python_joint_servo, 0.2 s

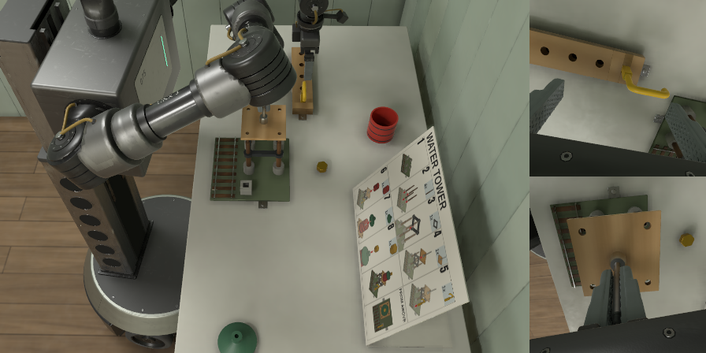R joints 119 -11 -98 108 -68 23 106, 364 72 983, 0 0 -100, 97 26 0, 7. L joints 118 43 -121 123 -70 12 -6, 450 301 932, 0 0 -100, 13 -99 0, 110. Torso joints 675. Base. Camera 504 -835 1989, -9 57 -82, 99 15 0
right.servo_j([2.073, -0.185, -1.717, 1.879, -1.182, 0.395, 1.841])
right.gripper.move(0.007)
left.servo_j([2.067, 0.745, -2.104, 2.139, -1.228, 0.205, -0.106])
left.gripper.move(0.110)
torso.move(0.675)
base.move(0.000, 0.000, 0.000)

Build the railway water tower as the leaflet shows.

right.servo_j([2.051, -0.181, -1.728, 1.888, -1.174, 0.369, 1.844])
right.gripper.move(0.000)
